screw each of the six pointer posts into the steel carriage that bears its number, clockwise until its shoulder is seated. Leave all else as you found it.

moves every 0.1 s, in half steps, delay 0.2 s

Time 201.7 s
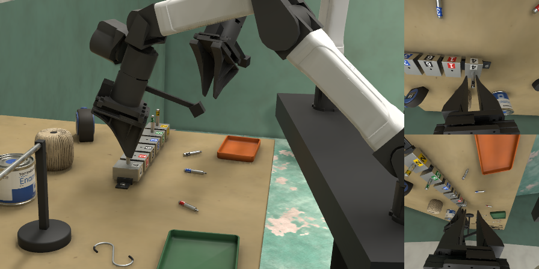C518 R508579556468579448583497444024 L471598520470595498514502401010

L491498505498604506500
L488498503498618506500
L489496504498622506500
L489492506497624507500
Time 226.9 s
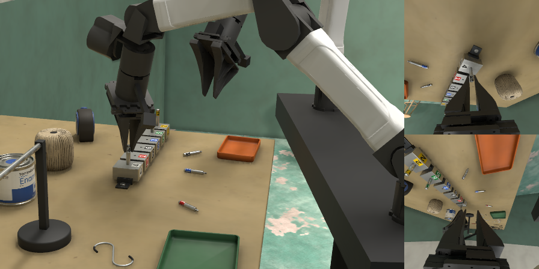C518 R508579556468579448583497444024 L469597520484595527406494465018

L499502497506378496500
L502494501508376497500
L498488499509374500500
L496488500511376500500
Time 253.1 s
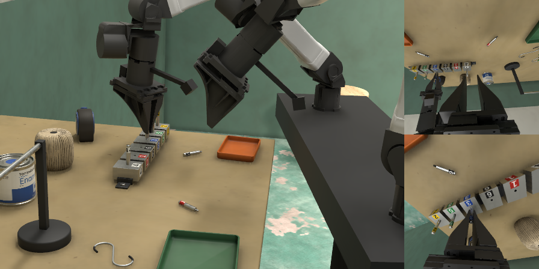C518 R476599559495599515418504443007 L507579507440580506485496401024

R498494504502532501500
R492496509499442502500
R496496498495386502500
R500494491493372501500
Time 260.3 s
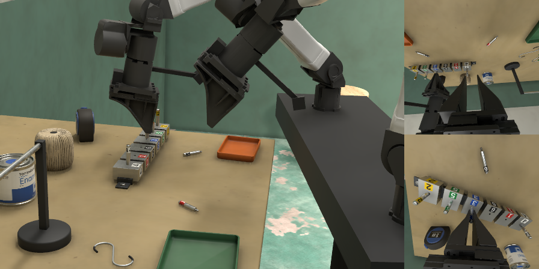C518 R476599559488599502491501400007 L507578507440580506485496401024

R497494507507630503500
R499496508507626503500
R502494501506626501500
R503494497504612500511
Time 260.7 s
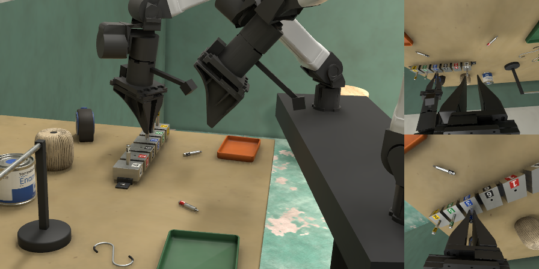C518 R476599559494599514418504442007 L507578507440580506485496401024

R498494504502532501500
R492494509499440502500
R496494498495386502500
R500494491493372501500
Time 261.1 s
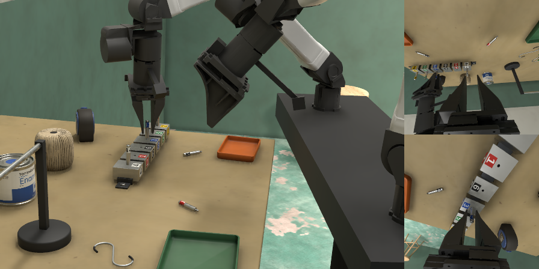C518 R476599559499599517406505465018 L507578507440580506485496401024

R498494495493372501500
R499494497493370501500
R498494495493370501500
R499496493493370501500
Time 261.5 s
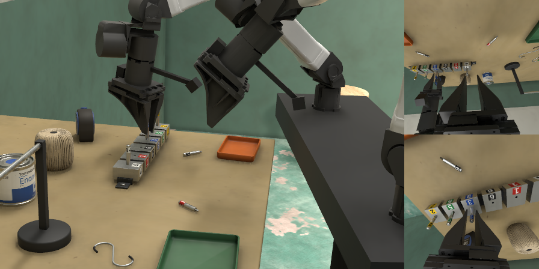C518 R476599558488599504477501403018 L507578507440580506485496401024

R497496492492370503500
R496496494492372503500
R498498495493372501500
R504496495494372499500
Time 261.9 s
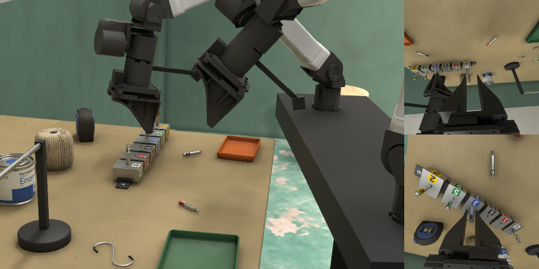C518 R476599558490599491552498414018 L507578507440580506485496401024

R504496495494370499500
R502496494494372499500
R502496494494372499500
R500494496491374500500
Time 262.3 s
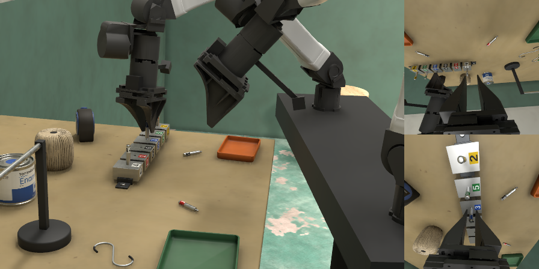C518 R477599558503599484599495485018 L507578507440579506485496401024

R496496500493376501500
R496496505496382500500
R499496506498422499500
R499494502498468499500
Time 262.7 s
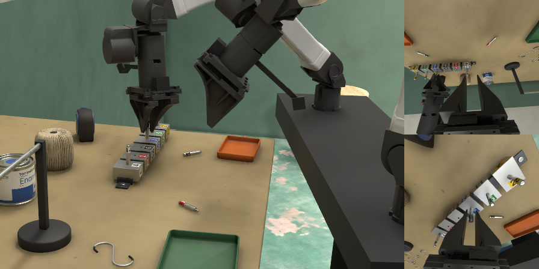C518 R477599559517598490571495570018 L507578507440579506485496401024

hold
R497496503499500502500
R497496503
hold
R499496502500508500482
R500496496499548502500
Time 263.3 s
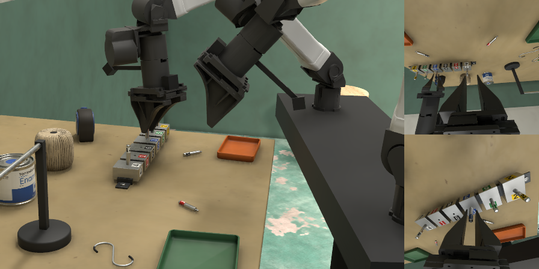C518 R477599559517598490566496575018 L507578507440579506485496401024

R500496491501594503500
R496496498504622502500
R493496506506630502500
R495496502506626502500
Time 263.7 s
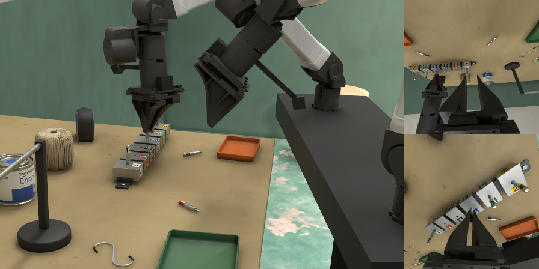C518 R476599559511598485591496541007 L507578507440579506485496401024

R495496502505628504500
R495496502503630503500
R495496502503628503500
R495496502506630502500
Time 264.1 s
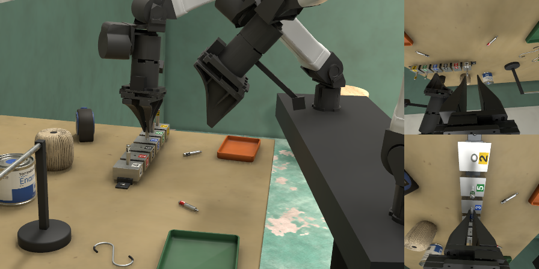C518 R476599559497599485590497457007 L507578507440579506485496401024

R494496504506630502500
R496496505506628502500
R498496506506628502500
R498496506506628501500
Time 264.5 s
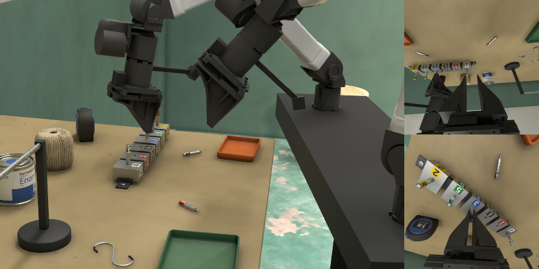C518 R476599559487599498514500401007 L507578507440579506485496401024

R499496506506628501500
R499496506508626501500
R501496507508628501500
R504496502506628501500
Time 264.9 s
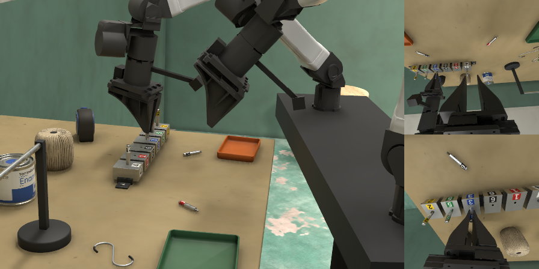C518 R476599559492599512433503426007 L507578507440579506485496401024

R506496496504612500511
R500496504502532501500
R494496508499440502500
R499496497495386502500
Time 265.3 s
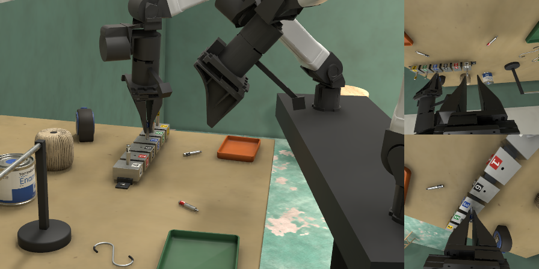C518 R476599559501599517401504484018 L507578507440579506485496401024

R502496490493372501500
R501494494493370501500
R501492494495370502500
R499492493495370502500
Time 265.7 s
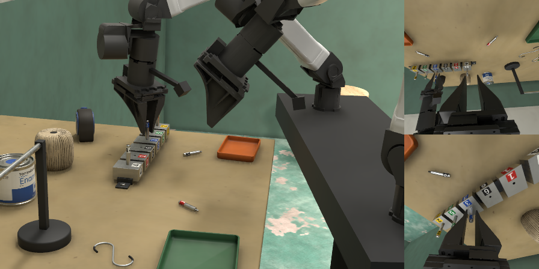C518 R476600558491599510438502422018 L507578507440579506485496401024

R497494492495370502500
R497494492493372501500
R497496492492372503500
R498498495493374501500
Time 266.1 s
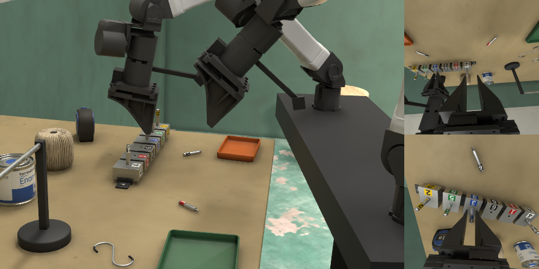C518 R477599558489599495533499405018 L507578507440579506485496401024

R502498496494370499500
R503496497494370499500
R502496494492374499500
R502496494492374499500
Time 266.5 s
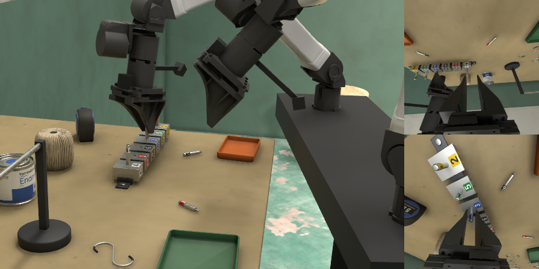C518 R477599558499599485593496464018 L507578507440579506485496401024

R502496496492372499500
R496496500493376501500
R494496504495390502482
R498496495497470503500
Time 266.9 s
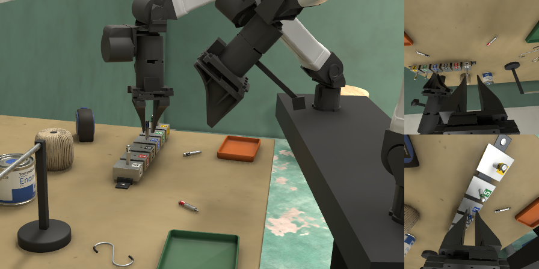C518 R477599559512598485592495538018 L507578507440579506485496401024

R503498488500560500500
R496498498504614502500
R493496506506628502500
R493496501506628502500
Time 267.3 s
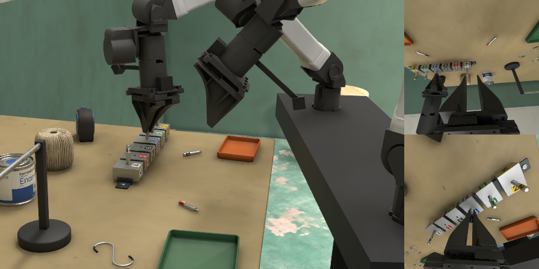C518 R476600559511598485591496542007 L507578507440579506485496401024

R493494501503628503500
R493494501503630503500
R493494501505628504500
R493494501505626504500
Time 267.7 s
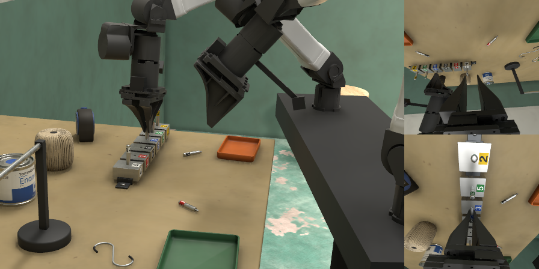C518 R476599559497599485590496456007 L507578507440579506485496401024

R492494503505626504500
R494494504506628502500
R496494505506628502500
R498494506507630503500
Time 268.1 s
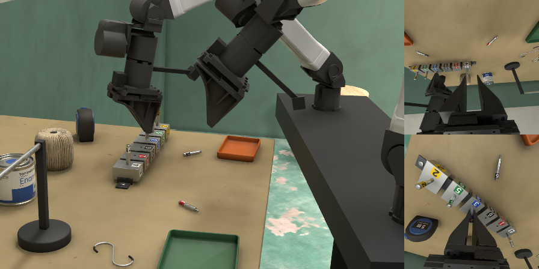C518 R476600559488599496524499403007 L507578507440579506485496401024

R497496507507630503500
R499496508507628503500
R499496508508628501500
R502496501506628501500
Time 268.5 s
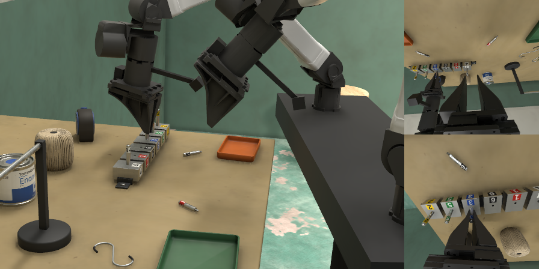C518 R476599559492599512433503426007 L507578507440579506485496401024

R503494497504608500511
R498494504502530501500
R494494508499438502500
R494494498495386502500
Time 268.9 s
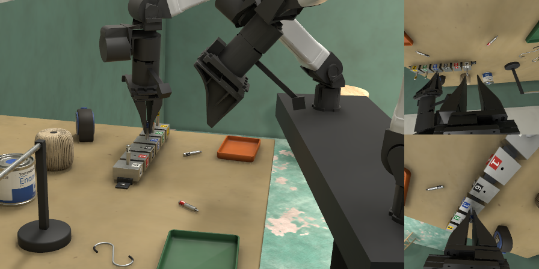C518 R476599559501599517402505480018 L507578507440579506485496401024

R497494492493372501500
R496494494492372503500
R494494493492372503500
R497496492495370502500
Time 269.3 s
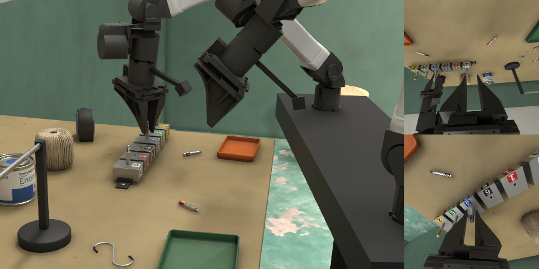C518 R477599558492599511438503421018 L507578507440579506485496401024

R499494493495370502500
R497496492493372501500
R497498492493372501500
R499498493493372501500
